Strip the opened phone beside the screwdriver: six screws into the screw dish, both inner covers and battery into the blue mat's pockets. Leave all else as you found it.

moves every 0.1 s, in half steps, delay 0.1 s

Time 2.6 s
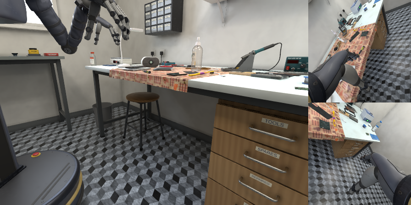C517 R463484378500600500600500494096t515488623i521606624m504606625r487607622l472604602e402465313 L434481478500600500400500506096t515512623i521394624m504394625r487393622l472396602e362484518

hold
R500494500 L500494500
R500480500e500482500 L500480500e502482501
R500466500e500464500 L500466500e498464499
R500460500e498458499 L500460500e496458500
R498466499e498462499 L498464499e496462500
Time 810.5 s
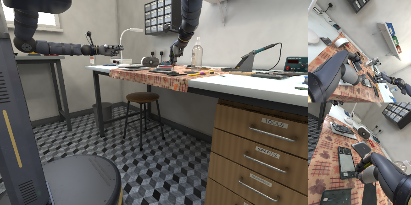C517 R525508472493598518475481595003t515537624i524555626m507556625r490543556l478542551e519441368 L442486519585500447447500415035t515478624i524428625m506428625r490460566l478461559e330483471

R499518497497470501500l501499501
R499518497499474502500t500507498
R499518497497478501500t501509497i499493498m500496499
R499518497497482501500t501511497r500500499l500501499
R498518499497486501500
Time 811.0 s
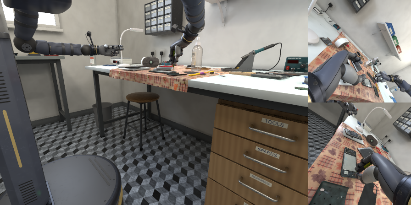C517 R526508472490598515453482586003t515537624i524554626m507556625r490543557l479541552e517444374 L442486519585500447447500415035t515478624i524428625m506428625r490460566l478461559e330483471

R498518499497488501500t501509497
Rt501507498i498495498m500497499
Rt500505498i498496498m500498499
Rt500504499i498497499m500499500r500500501l501499501
Rt500503499i499498499r500499502l501499502
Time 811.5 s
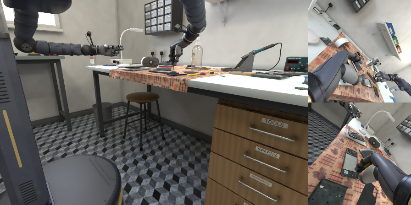C517 R526508472489598515448482583004t515536624i524554626m507555625r490543556l478542551e517445377 L442486520585500447447500415035t515478624i524428625m506428625r490460566l478461559e330483471

Rt501507498i499496499m500498499r500499503l501499503
Rt501508498m500497499r500500501l500500501
Rt501505499i499497499m500498499
Rt500501500i500499500m500499500r500500499l500500499
Rt500499500i500501500m500501500
Rt500497500i500503500m500503500
Rt500496500i500504500m500504500
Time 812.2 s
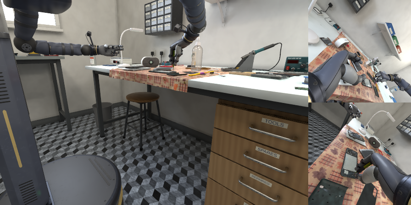C517 R526508472489598515448482583005t515535624i525555626m506556626r490542558l478541553e517445377 L442486520585500447447500415035t515478624i524428625m506428625r490460566l478461559e330483471

Rt500495500i500505500m500506500
Rt500494500i499509499m500509500r500500502l501499502
Rt500496500m500506500r500500504l501498503
Rr500499504l500499505
Rr499500503
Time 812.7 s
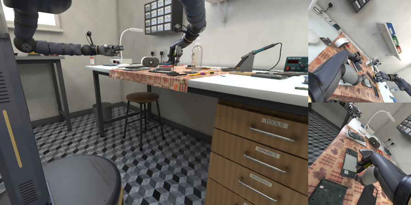C517 R525508472488598515448482583022t515528624i524564625m506565625r490542560l479540554e517445377 L441486520585500447447500415035t515478624i524428625m506428625r490460566l478461559e330483471

R499518497497504501500l500500503
R499518494497520501500r500500502e502496478
R499518494497538501500l501500502e507490459
R499518494497546501500r500500502e507488457
R496518495498548499500i500499500r500499501e511476464
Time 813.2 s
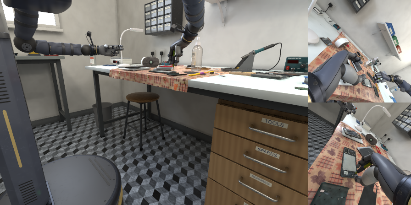C517 R525508472491598516461482590023t515528624i524566625m506566625r490541564l479539559e518443372 L441486520585500447447500415035t515478624i524428625m506428625r490460566l478461559e330483471

R495518497498548499500r500499501e514460478
R495518497499542502500r500499501e514458493
R498518496499534502500e509472501
R496518495499530502500e502494494
R493520496499530502500e491528487
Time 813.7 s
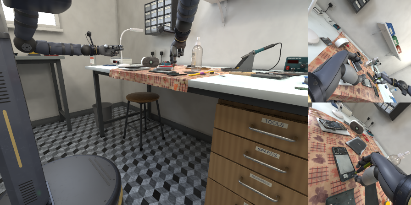C517 R525508472498598518500482598023t515528624i523565625m506566625r490540566l479539560e522433367 L441486520585500447447500415035t515478624i524428625m506428625r490460566l478461559e330483471

R495518497499530502500e483552482
R498518496497536501500e474570481
R498520499497550501500e465584487
R498520499497564501500
R499518497497574501500
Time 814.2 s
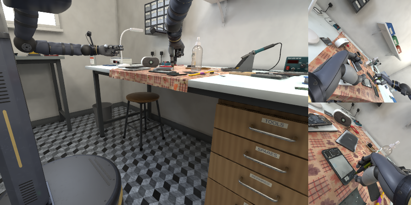C517 R524508472504598519533481592023t515528624i523565625m506566625r490540566l479539560e517446363 L442486519585500447447500415035t515478624i524428625m506428625r490460566l478461559e330483471

R500518500497582501500
R499518502499584502500e458560561
R498518503499584502500e458550576
R498518503497584501500e455544588
R496518502497582501500e452536593
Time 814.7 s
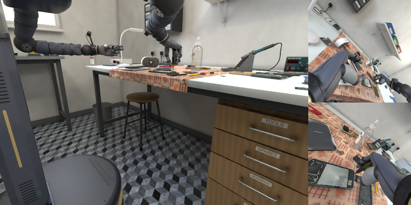C517 R525508472514598512587482545023t515528624i523565625m506566625r490540566l479539560e506462374 L441486519585500447447500415035t515478624i524428625m506428625r490460566l478461559e330483471

R499518502497570501500e456524583
R499518502497556501500e462514566
R498518499497534501500
hold
hold
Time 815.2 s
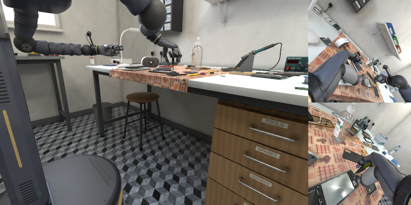C517 R524508473519598502598481491023t515528624i523565625m506566625r490540566l479539560e497467393 L441486520585500447447500415035t515478624i524428625m506428625r490460566l478461559e330483471

hold
hold
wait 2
Rt500505500i500496500m500495500
hold
Rt500505500i500496500m500494500
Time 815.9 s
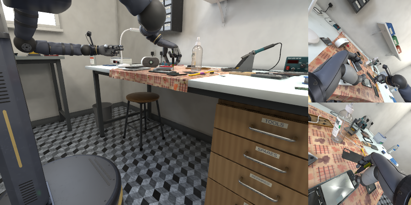C517 R524508473519598502598481490021t515528624i524565625m506565626r490540566l479539560e497467394 L441486520585500447447500415035t515478624i524428625m506428625r490460566l478461559e330483471

Rt500505500i500496500m500494500
Rt500504500i500496500m500495500
Rt500504500i500496500
Rt500502499i500499500m500498499
Rt501510497i499497499m499494497r500500498l500500498
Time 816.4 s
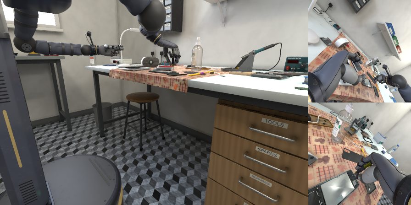C517 R524508473519598502598481490007t515535625i524558625m506557626r490540566l479539560e497467394 L441486519585500447447500415035t515478624i524428625m506428625r490460566l478461559e330483471

Rt502517493i499494497m499491495r500500497l500500497
Rt502519493i499492497m499491495
R501516498498498503500i499492497m500491496r500500497l501500497
R504516498498492503500r500500497
R504516498499486502500i498492497l501501498
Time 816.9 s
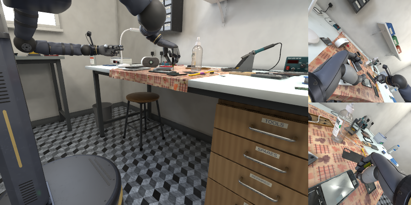C517 R524508473518598502598482492003t515538624i524557625m506555625r490540562l479539556e497467394 L441486520585500447447500415035t515478624i524428625m506428625r490460566l478461559e330483471

R501518498499482502500t501518493r500500497l500500498
R501518498499478502500
R502516497499474502500r500501497l500500498
R502518497499470502500
R500518496499464502500
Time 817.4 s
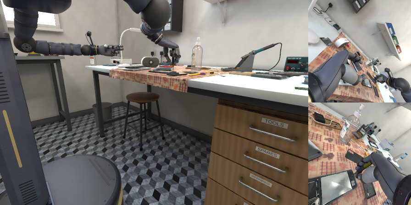C517 R524508473518598505598482512003t516537624i524557625m506554625r490540558l479540553e500467387 L441486520585500447447500415035t515478624i524428625m506428625r490460566l478461559e330483471

R500518496499460502500m499493497r500501498l500501498e523488453
R502518497499458502500e523484453
R502518497499458502500e520484454
R500518496499458502500r499502499l500501499e519482453
R500518496499458502500
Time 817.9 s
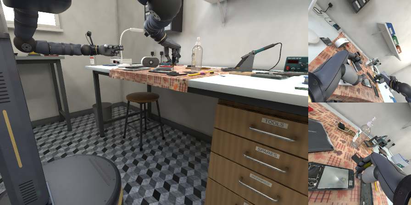C517 R524508472515598511586482547003t516537624i523557625m505554625r490542556l478541551e506463376 L441486519585500447447500415035t515478624i524428625m506428625r490460566l478461559e330483471

R502518497499456502500
R503518495499456502500
R503518495499458502500
R502518497499458502500
R502518497499456502500
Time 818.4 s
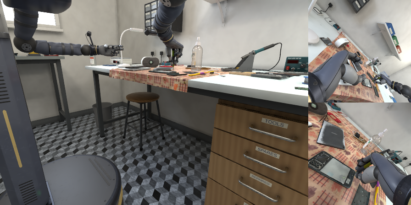C517 R524508472510598516561481577003t516537624i523557625m505554625r490543556l478542551e511456366 L441486519585500447447500415035t515478624i524428625m506428625r490460566l478461559e330483471

R502518497499456502500
R502518497499458502500e523458494
R502518497498458503500e525450502
R501518498498456503500t500518493
R501518498499458502500
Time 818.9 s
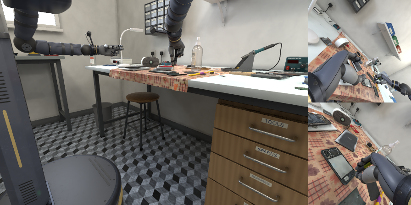C517 R525508472502598518525482595003t515537624i523557625m505554625r490543556l478542551e517445362 L442486519585500447447500415035t515478624i524428625m506428625r490460566l478461559e330483471

R502518497497462501500e513466520
R502518497497464501500e503494514
R502518497497462501500
R502518497499460502500
R501518498499460502500
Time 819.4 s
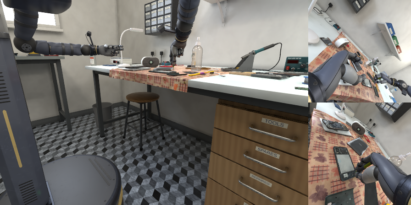C517 R525508472496598518490482598003t515538624i524557625m505554625r490543556l478542551e520438366 L441486520585500447447500415035t515478624i524428625m506428625r490460566l478461559e330483471

R501518498499460502500
R501518498499464502500
R500518500497468501500
R498518499497472501500
R498518499499476502500t499518493m500494497
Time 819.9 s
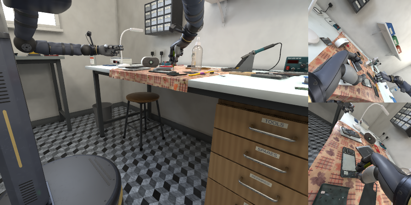C517 R526508472490598515459482589003t515538624i524557625m505554625r490543556l478542551e518444372 L441486519585500447447500415035t515478624i524428625m506428625r490460566l478461559e330483471

R498518499499482502500
R498516499498486499500
hold
hold
R498518499499498502500
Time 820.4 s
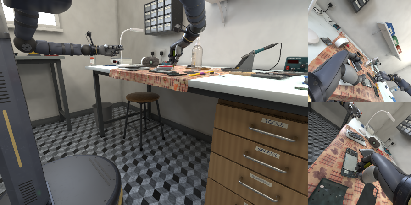C517 R526508472489598514448482583003t515538624i524557625m505554625r490543556l478542551e517445377 L442486520585500447447500415035t515478624i524428625m506428625r490460566l478461559e330483471

hold
hold
Rt499514495i499494498m500495498
Rt500505498i500498499m500498499
Rt500499500i500501500m500501500
Rt500498500i500502500m500502500
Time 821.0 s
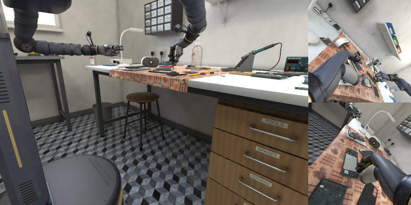C517 R526508472488598515448481583004t515537624i524557625m505555625r490543556l478542551e517445377 L442486519585500447447500415035t515478624i524428625m506428625r490460566l478461559e330483471

Rt500497500i500504500m500504500
Rt500497500i500505500m500505500
Rt500493500i500506500m500509500r500498504l500499504
Rt500495500i500504501r500499504l500499503
Ri500503501m501505500r500498507l501498506
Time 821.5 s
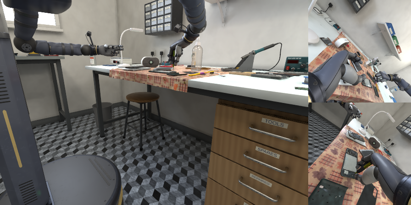C517 R525508472488598515448481583015t515532624i524562625m505561625r490543556l478541551e517445377 L441486520585500447447500415035t515478624i524428625m506428625r490460566l478461559e330483471

Rr500500504l501500503
R499518497497502501500r500500504l500501503
R498518496497520501500r500500502l500500502
R498518496497538501500r500500502l500500502e507492459
R499518494497546501500
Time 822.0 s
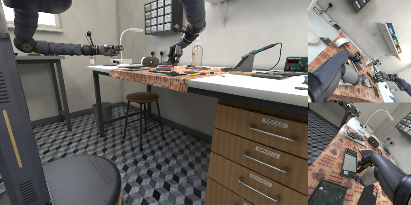C517 R525508472489598515453481586022t515528624i524565625m506566625r490541564l478541557e517445375 L441486520585500447447500415035t515478624i524428625m506428625r490460566l478461559e330483471

R499518494498548499500r500500501l501500501e511474464
R496518495498548499500r500499501e513462475
R495518497497544501500e514460490
R495520497499536502500r500499501l500499501e510470499
R495520497499530502500e500498496
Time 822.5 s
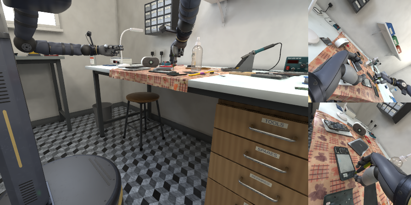C517 R525508472497598518494482598022t515528624i524565625m506566625r490541565l479540559e521435367 L441486519585500447447500415035t515478624i524428625m506428625r490460566l478461559e330483471

R495518497498530503500e491528487
R496518495496532502500e483550482
R498520496497538501500e472572480
R497520498497552501500e464584486
R498520499497566501500
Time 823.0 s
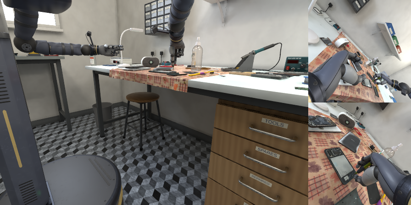C517 R524508472501598519524482595022t515528624i524565625m506566625r490540566l478539560e518443363 L442486519585500447447500415035t515478624i524428625m506428625r490460566l478461559e330483471

R501518498498576499500
R500518500498580499500
R499518502499584502500e458558561
R496518502499584502500e457548577
R498518503497584501500e454542587
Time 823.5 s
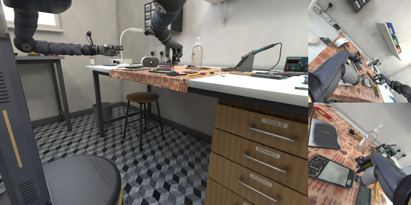C517 R525508472513598514580482557022t515528624i524565625m506566625r490540566l478539560e508461371 L442486519585500447447500415035t515478624i524428625m506428625r490460566l478461559e330483471

R498518503497582501500e452534593
R497518501497570501500
R498518499497554501500
R500518500497530501500
hold
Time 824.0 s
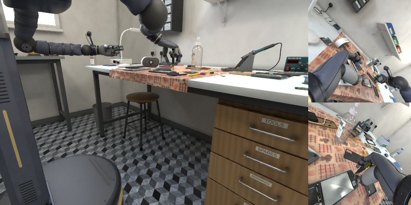C517 R524508473519598503598482494022t515528624i524565625m506566625r490540566l478539560e497468392 L441486520585500447447500415035t515478624i524428625m506428625r490460566l478461559e330483471

hold
hold
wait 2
Rt500504500i500495500m500496500
R500518496498502503500
Rt500504500i500494500m500496500
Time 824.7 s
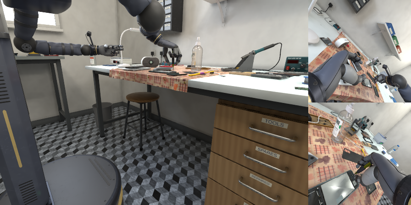C517 R524508473519598502598481491021t515529624i524564626m506565625r490540566l478539560e496468394 L441486520585500447447500415035t515478624i524428625m506428625r490460566l478461559e330483471

R501518498499500502500t500503500i500494500m500495500
Rt500503500
Rt500503500m500495500
Rt500504500
Rt500501500i500498499m500499500
